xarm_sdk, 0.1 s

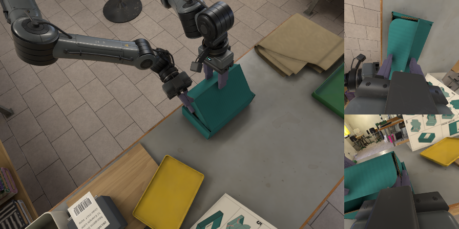R 693 -59 93, 96 -9 -26, -12 -99 -11, 6. L 687 43 157, 19 0 -98, 98 -1 19, 49. Base. Camera 901 -282 722, -35 22 -91, 65 76 -6
right.set_servo_cartesian([693.1, -59.2, 93.3, -157.8, -73.5, -28.4])
right.set_gripper_position(54)
left.set_servo_cartesian([686.7, 43.0, 156.5, 169.0, 0.0, 89.4])
left.set_gripper_position(443)
base.move(0.0, 0.0, 0.0)

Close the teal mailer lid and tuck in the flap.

right.set_servo_cartesian([693.1, -59.1, 93.4, -157.5, -73.5, -28.8])
right.set_gripper_position(217)
left.set_servo_cartesian([686.2, 43.6, 155.2, 169.0, 0.0, 89.5])
base.move(-0.1, 0.0, 0.0)
